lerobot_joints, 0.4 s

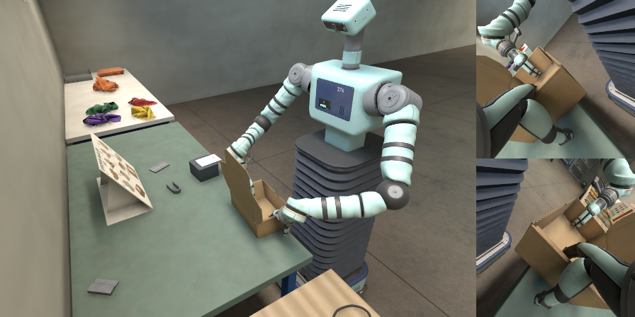R joints 25 28 -35 88 84 -85 -28, 404 -125 807, -1 -13 -99, 8 99 -13, 66, tips 13 0 104, 18 78 106, 4 79 106. L joints 33 37 -49 82 101 -67 -46, 407 121 800, 0 -2 -100, 3 100 -2, 48, tips 13 -9 104, 17 -70 105, 3 -70 105. Torso joints 337. Base. Camera 908 751 1576, -41 -77 -50, -87 49 -4
{"right_j1.pos": 25.4, "right_j2.pos": 28.0, "right_j3.pos": -34.9, "right_j4.pos": 87.6, "right_j5.pos": 83.6, "right_j6.pos": -85.4, "right_j7.pos": -27.9, "right_grip.pos": 82, "right_thumb_x.pos": 12.5, "right_thumb_y.pos": 0.1, "right_thumb_z.pos": 104.1, "right_index_x.pos": 18.1, "right_index_y.pos": 78.5, "right_index_z.pos": 105.6, "right_middle_x.pos": 3.9, "right_middle_y.pos": 78.5, "right_middle_z.pos": 105.6, "left_j1.pos": 32.6, "left_j2.pos": 36.5, "left_j3.pos": -48.9, "left_j4.pos": 81.8, "left_j5.pos": 100.6, "left_j6.pos": -67.3, "left_j7.pos": -46.2, "left_grip.pos": 60, "left_thumb_x.pos": 12.6, "left_thumb_y.pos": -8.9, "left_thumb_z.pos": 103.9, "left_index_x.pos": 17.4, "left_index_y.pos": -69.7, "left_index_z.pos": 105.3, "left_middle_x.pos": 3.3, "left_middle_y.pos": -70.3, "left_middle_z.pos": 104.9, "t1.pos": 336.9, "forward.pos": 0.0, "left.pos": 0.0, "turn_left.pos": 0.0}

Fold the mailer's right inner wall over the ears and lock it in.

{"right_j1.pos": 25.6, "right_j2.pos": 28.0, "right_j3.pos": -35.0, "right_j4.pos": 87.4, "right_j5.pos": 83.4, "right_j6.pos": -85.6, "right_j7.pos": -27.7, "right_grip.pos": 75, "right_thumb_x.pos": 13.5, "right_thumb_y.pos": 8.1, "right_thumb_z.pos": 105.1, "right_index_x.pos": 17.9, "right_index_y.pos": 79.3, "right_index_z.pos": 105.8, "right_middle_x.pos": 2.9, "right_middle_y.pos": 78.5, "right_middle_z.pos": 105.6, "left_j1.pos": 32.6, "left_j2.pos": 35.9, "left_j3.pos": -49.3, "left_j4.pos": 80.3, "left_j5.pos": 100.1, "left_j6.pos": -67.4, "left_j7.pos": -46.7, "left_grip.pos": 60, "left_thumb_x.pos": 12.6, "left_thumb_y.pos": -8.8, "left_thumb_z.pos": 103.9, "left_index_x.pos": 17.4, "left_index_y.pos": -70.0, "left_index_z.pos": 105.2, "left_middle_x.pos": 3.4, "left_middle_y.pos": -71.0, "left_middle_z.pos": 104.8, "t1.pos": 336.4, "forward.pos": 0.0, "left.pos": 0.0, "turn_left.pos": 0.0}
